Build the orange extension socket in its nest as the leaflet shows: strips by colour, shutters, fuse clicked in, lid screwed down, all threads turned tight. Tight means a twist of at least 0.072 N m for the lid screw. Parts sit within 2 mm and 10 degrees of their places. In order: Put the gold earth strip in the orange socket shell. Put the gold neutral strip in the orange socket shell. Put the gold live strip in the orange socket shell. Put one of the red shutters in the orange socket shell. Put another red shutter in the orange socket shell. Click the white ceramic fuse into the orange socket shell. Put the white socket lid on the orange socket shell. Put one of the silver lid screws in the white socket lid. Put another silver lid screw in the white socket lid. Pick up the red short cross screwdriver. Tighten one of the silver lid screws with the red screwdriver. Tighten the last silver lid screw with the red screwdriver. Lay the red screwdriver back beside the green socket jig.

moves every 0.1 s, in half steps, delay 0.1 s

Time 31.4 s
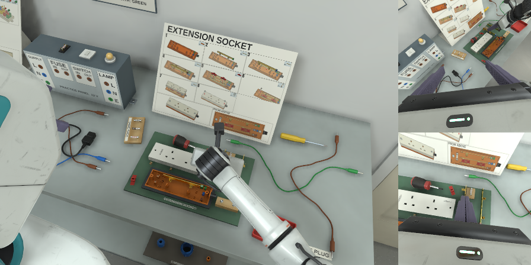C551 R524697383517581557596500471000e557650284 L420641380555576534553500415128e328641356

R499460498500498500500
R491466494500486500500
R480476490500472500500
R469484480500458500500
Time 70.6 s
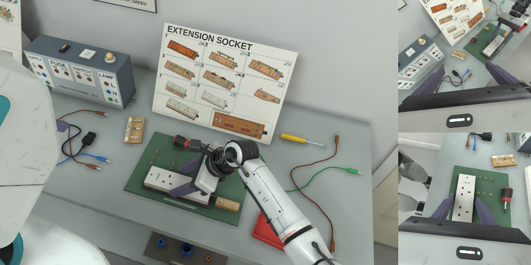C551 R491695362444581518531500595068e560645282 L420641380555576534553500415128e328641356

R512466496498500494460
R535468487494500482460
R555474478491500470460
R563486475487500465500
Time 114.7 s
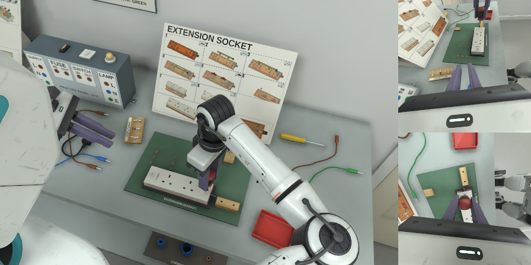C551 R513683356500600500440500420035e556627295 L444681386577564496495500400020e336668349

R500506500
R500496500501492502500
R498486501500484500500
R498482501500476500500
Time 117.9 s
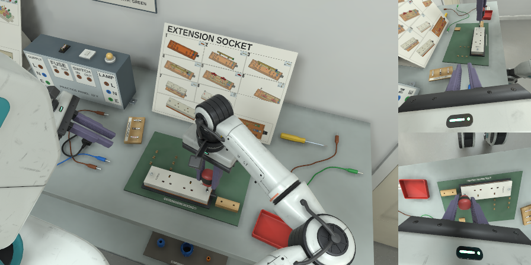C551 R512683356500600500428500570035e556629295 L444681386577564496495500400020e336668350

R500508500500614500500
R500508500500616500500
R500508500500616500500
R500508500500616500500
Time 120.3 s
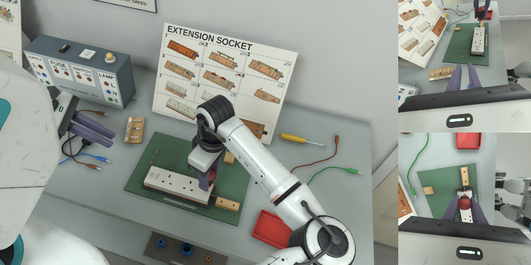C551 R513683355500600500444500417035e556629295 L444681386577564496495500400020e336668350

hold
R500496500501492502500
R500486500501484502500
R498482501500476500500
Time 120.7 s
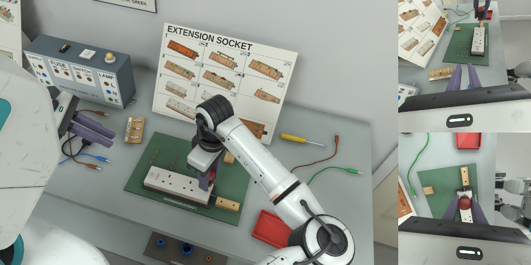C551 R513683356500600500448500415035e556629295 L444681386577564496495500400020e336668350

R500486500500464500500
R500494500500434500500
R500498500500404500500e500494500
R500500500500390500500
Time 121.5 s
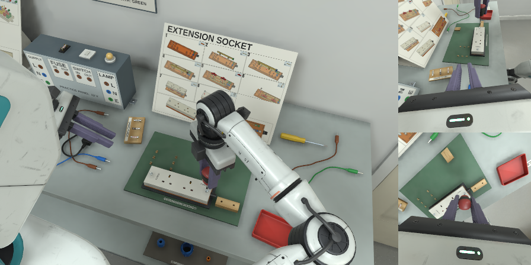C551 R512680356500600499565500424035e555628296 L444681386577564496495500400020e336668350

R498500501500388500500
R500500503500388500500
R501498502500388500500
R500498500500388500500
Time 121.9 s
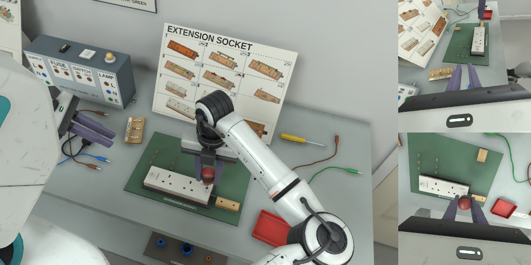C551 R512680356500600499600500499035e555629296 L444681386577564496495500400020e336668350

R499500498500388500500
R499500498500388500500
R500500500500388500500e503492498
R500500500500388500500
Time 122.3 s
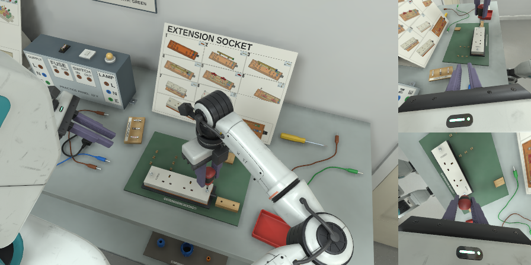C551 R512680356501600500566499575035e555628296 L444681386577564496495500400020e336668350

R500498500500390500500
R500500500498390501500
R500500500498388501500
R499500498500388500500
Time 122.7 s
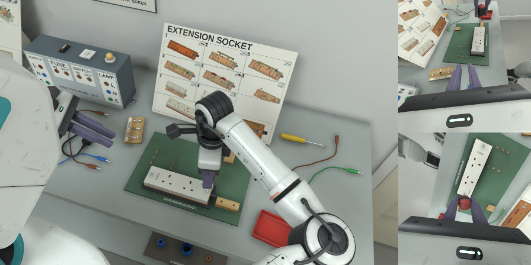C551 R512680356500600500488500599035e555628296 L444681386577564496495500400020e336668350

R499502498500388500500
R500506500500388500500
R501508502500396500500
R502514499500442500500
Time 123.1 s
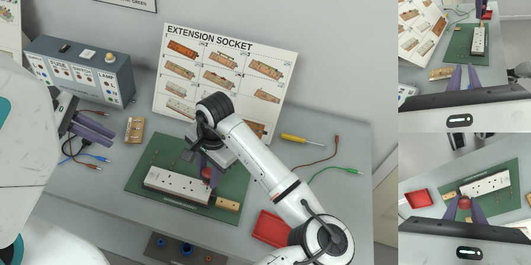C551 R512681356500600500418500557035e555630296 L444681386577564496495500400020e336668350

R500518500500498500500
R500514500500554500500
R500510500500594500500
R500508500500612500500
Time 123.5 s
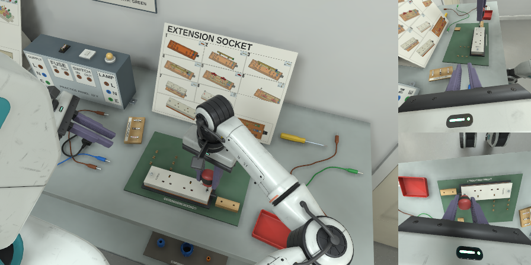C551 R512683356500600500425500566035e555631296 L444681386577564496495500400020e336668350

R500508500500618500500e500498500
R500508500500618500500e500496500
R500508500500618500500
R500508500500618500500
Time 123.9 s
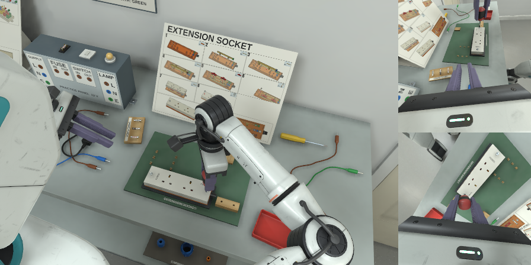C551 R512683356500600501502499600035e555630296 L444681386577564496495500400020e336668350

R500508500500616500500
R500508500500616500500
R500508500500618500500
R500508500501618502500
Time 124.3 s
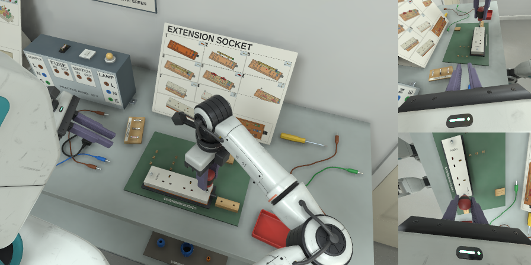C551 R512683356501600500578499562035e555630296 L444681386577564496495500400020e336668350

R500508500501616502500
R500508500498616501500
R500508500498618501500e500500500
R499508498500618500500e504496495
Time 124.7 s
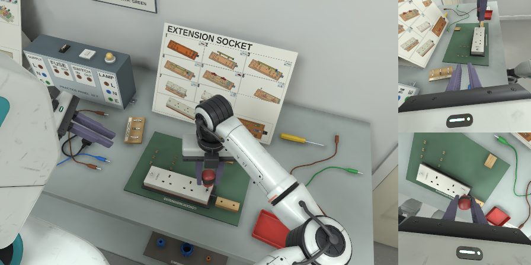C551 R513683356500600499598499479035e555631296 L444681386577564496495500400020e336668350

R499508498500618500500
R499508498500618500500
R499508498500616500500
R499508498501616502500
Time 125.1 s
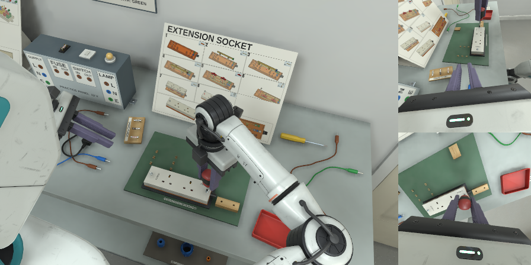C551 R513683356501600500546500411035e555630296 L444681386577564496495500400020e336668350

R500508500500618503500
R498508501498618501500
R498508501498608501500
R498508501500568500500
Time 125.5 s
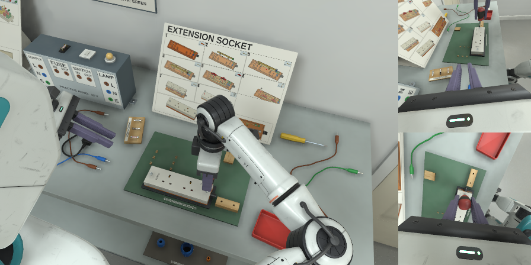C551 R513683356500600500462500408035e555631296 L444681386577564496495500400020e336668350

R500508500501526502500
hold
hold
R498496501500492500500
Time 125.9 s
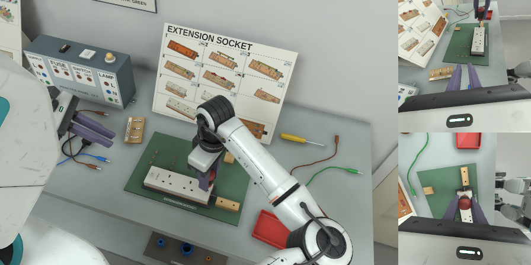C551 R513683355500600500444500417035e555631295 L444681386577564496495500400020e336668350

R498486501500484500500
R498482501500476500500
R500486500500464500500
R500494500500434500500
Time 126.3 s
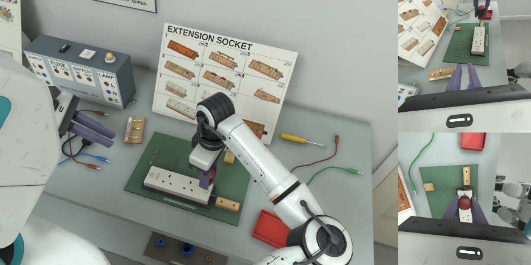C551 R512681356500600500457500410035e555630296 L444681386577564496495500400020e336668350

R500498500500404500500
R500500500500392500500
R500500500500388500500
R500500500500388500500e500496500
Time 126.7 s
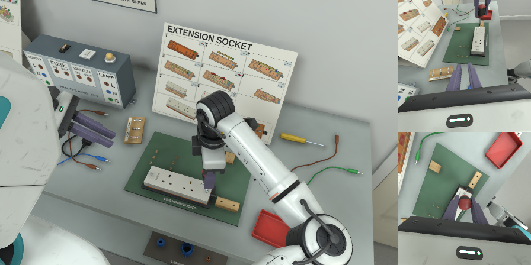C551 R512681356500600500527500404035e555630296 L444681386577564496495500400020e336668350

R500500500500388500500
R500500500500388500500
R500500500500388500500
R498500501500388500500
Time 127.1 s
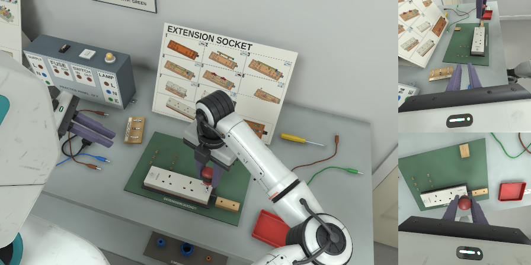C551 R513681356500600499591499458035e555630296 L444681386577564496495500400020e336668350

R498500501500388500500
R500500500500388500500
R500498500500388500500
R500498500500388500500
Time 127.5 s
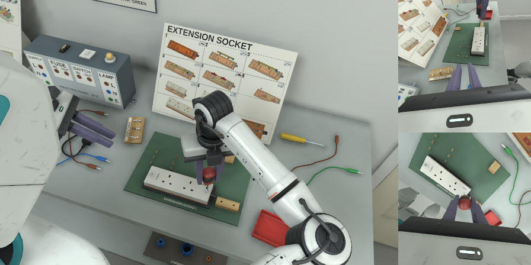C551 R512681356501600500591499541035e555630296 L444681386577564496495500400020e336668350

R500500500500388500500
R500500500498388501500
R500500500498388501500
R500500500500388500500
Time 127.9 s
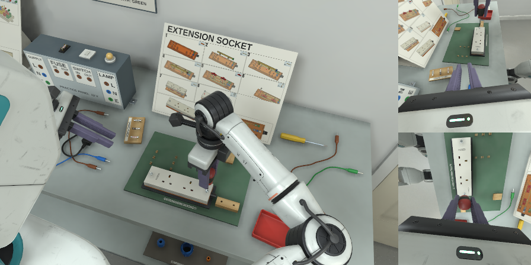C551 R512680356500600500529500596035e555630296 L444681386577564496495500400020e336668350

R499500498500388500500
R499500498500388500500
R500502500500388500500e504494495
R500504500500388500500
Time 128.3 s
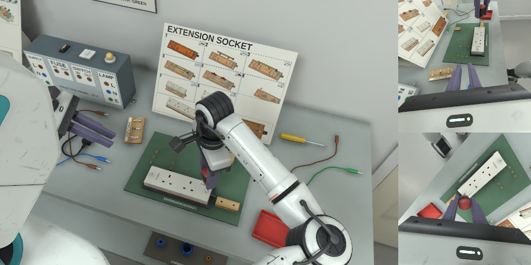C551 R512681356500600501447500585035e555630296 L444681386577564496495500400020e336668350

R502508499500398500500
R502516499500442500500
R500518500500496500500
R498512501500554500500
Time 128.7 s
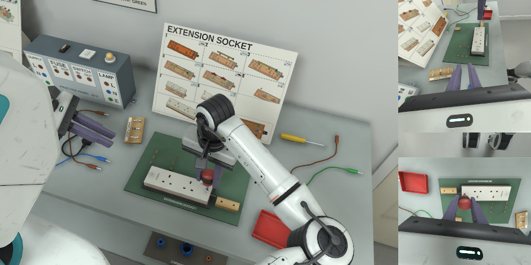C551 R512683355500600501410499543035e555631295 L444681386577564496495500400020e336667350

R498510501500596500500
R500508500500614500500
R500508500500618500500
R500508500501618502500
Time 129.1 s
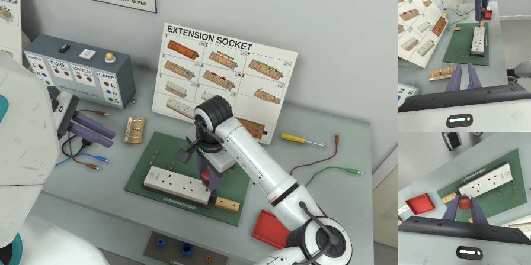C551 R512683356501600501459500591035e555631296 L444681386577564496495500400020e336667350

R500508500501618502500
R500508500498618501500
R500508500498616501500e502496499
R500508500500616500500e502496499
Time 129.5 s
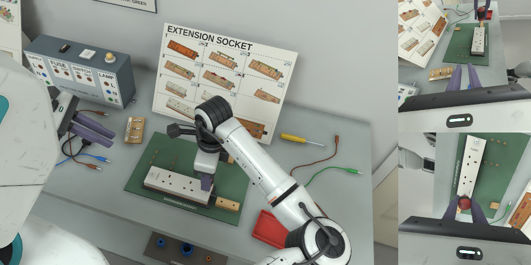C551 R512683356501600500545500589035e555631296 L444681386577564496495500400020e336668350

R500508500500618500500
R500508500500618500500
R500508500500618500500
R500508500500618500500
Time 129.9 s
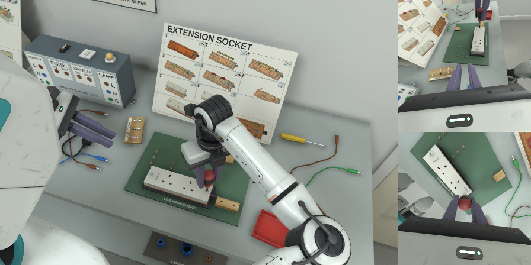C551 R512683356501600500597499523035e555632296 L444681386577564496495500400020e336668350

R500508500501616502500
R499508498500616500500
R499508498500618500500
R499508498500618500500
